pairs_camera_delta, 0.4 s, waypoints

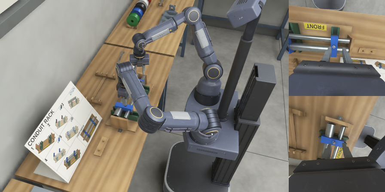R -31 -145 1626, -2 69 73, 100 -4 6, 35. L -99 24 1463, -2 69 73, -29 69 -66, 35. Base. Camera 1245, 1 -69 -73

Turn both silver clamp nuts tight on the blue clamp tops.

R: position x=+38 y=-43 z=-8 rotation rx=+0.0 ry=+0.1 rz=-0.2 | L: position x=+18 y=+6 z=-55 rotation rx=-0.1 ry=+0.0 rz=-0.1 | base forward=+0 left=+0 turn_left=+0.0
